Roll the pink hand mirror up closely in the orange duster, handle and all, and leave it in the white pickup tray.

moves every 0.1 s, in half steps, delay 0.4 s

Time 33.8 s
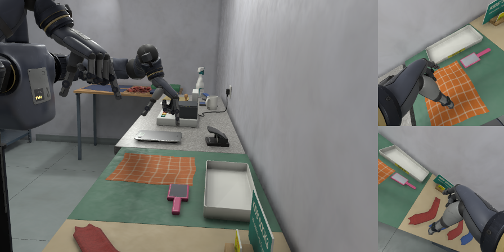C514 R450528425500600500600500495072t515488623i516605624m506544574r490540567l478539560e373529393 L480561521476594475403477508072t515512623i515395624m506456574r490460566l478461560e446528612

L465482461456478552500e495508517
Re496496499 L473474463455474556500e493512519
L484462467454472562500e493514519
L498454470454468566500e493512517
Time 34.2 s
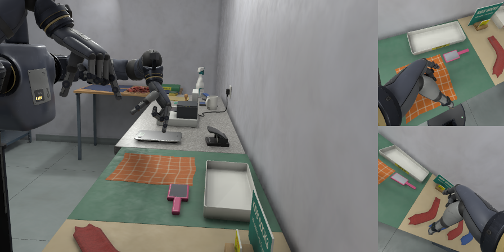C514 R450528425500600500600500495072t515488623i516605624m506544574r490540567l478539560e374530393 L471561512453572449413452511072t515512623i515395624m506456574r490460566l478461560e445529614

L511448476456462569500e493510517
L528440483455458572500e490514522
L543438494454456574500e490514522
L557438504454456574500e490508522
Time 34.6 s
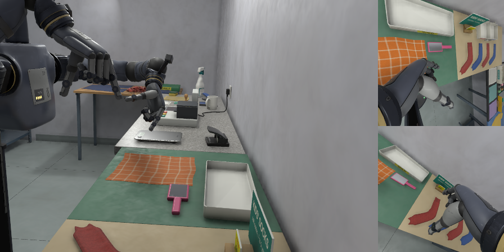C514 R450528425500600500600500495072t515488623i516605624m506544574r490540567l478539560e373530393 L466553503445527421438424517072t515512623i515395624m506456574r490460566l478461560e444531618

L571440514454456576500e490508520
L583440523455454577500e491506518
L586452533457456577500e491510516
L588460543458456575500e492512514
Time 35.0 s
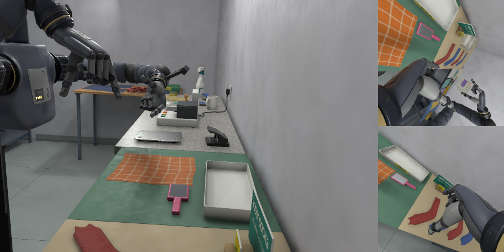C514 R450528425500600500600500495072t515488623i516605624m506544574r490540567l478539560e373530393 L474538499473474407475409533072t515512623i515395624m506456574r490460566l478461560e442534622

L586470549458458575500e492508514
L583480552460460576500e492504514
L576496555462462577500e495504509
L567510556464464577500e492504512
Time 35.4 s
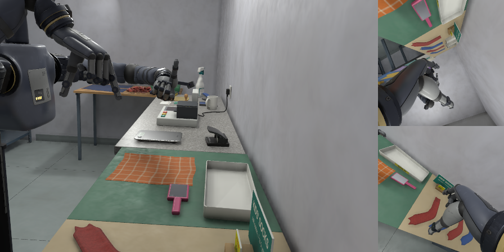C514 R450528425500600500600500495072t515488623i516605624m506544574r490540567l478539560e374530393 L494526506527444422509421560072t515512623i515395624m506456574r490460566l478461560e440535625

L555526555468466576500e492504512
L544538552472468577500e495500509
Re502502501 L530550548474472578500e495502509
L517556542476474576500e496500507
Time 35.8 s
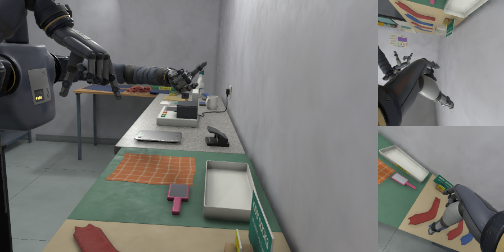C514 R450528425500600500600500495072t515488623i516605624m506544574r490540567l478539560e374530393 L513523519576454453524453585072t515512623i515395624m506456574r490460566l478461560e439536628

L502562536479478575500e493504510
L487564532481480576500e493504510
L475564528484482572500e493502510
L466560526489486570500e496498507
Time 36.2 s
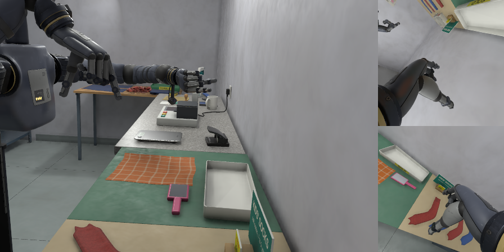C514 R450528425500600500600500495072t515488623i516605624m506544574r490540567l478539560e374530393 L522534531598498479521486597072t515512623i515395624m506456574r490460566l478461560e437536630

L460558524491488568500e496498507
L458552525495490563500e493502510
L458546530498494558500
L460544539501496554500
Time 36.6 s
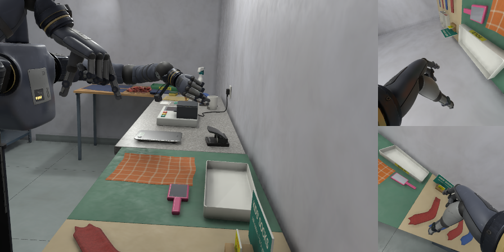C514 R450528425500600500600500495072t515488623i516605624m506544574r490540567l478539560e373530393 L518550538588547490507508599072t515512623i515395624m506456574r490460566l478461560e436537632

L466540548503498549500
L474538557505500541500
L485536568507502535500
L492534579508506529500
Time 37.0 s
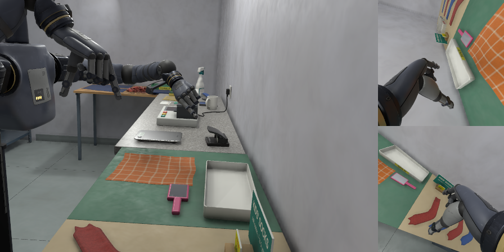C514 R450528425500600500600500495072t515488623i516605624m506544574r490540567l478539560e373530393 L508562544559581492496513599072t515512623i515395624m506456574r490460566l478461560e435537634

L500530581509508521500
L502526573506508514500
L503522563506506510500e487498515
L504516553505504505500
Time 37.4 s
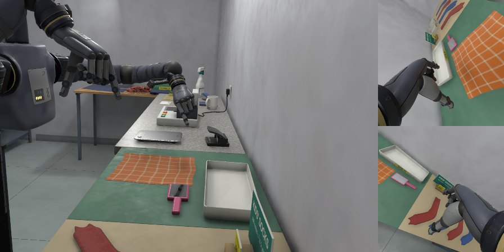C514 R450528425500600500600500495072t515488623i516605624m506544574r490540567l478539560e373530393 L502571557533594494494508599072t515512623i515395624m506456574r490460566l478461560e432538638

L503510542503504505500
L501510532501504504500
L500506521
L501504513502502501500
